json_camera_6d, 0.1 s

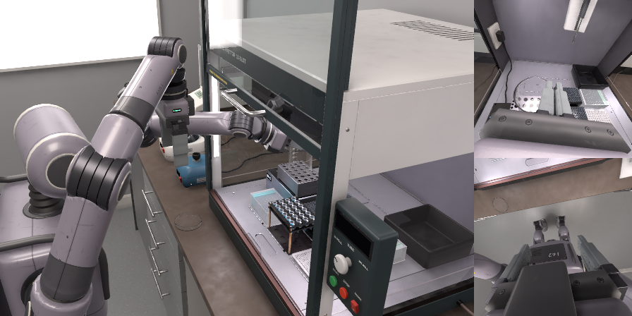R -134 -17 947, 0 89 45, 38 42 -83, 94. L 196 -36 1239, 89 26 38, 24 44 -86, 6. Camera 1732, 0 -89 -45
{"right": {"position": [-0.134, -0.017, 0.947], "rotation": [0.926, -0.175, 0.336, 0.379, 0.417, -0.826], "gripper": 0.094}, "left": {"position": [0.196, -0.036, 1.239], "rotation": [0.392, -0.859, -0.330, 0.241, 0.442, -0.864], "gripper": 0.006}}

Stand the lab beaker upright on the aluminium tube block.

{"right": {"position": [-0.134, -0.017, 0.947], "rotation": [0.926, -0.175, 0.336, 0.379, 0.417, -0.826], "gripper": 0.094}, "left": {"position": [0.197, -0.036, 1.239], "rotation": [0.392, -0.859, -0.329, 0.241, 0.441, -0.864], "gripper": 0.030}}
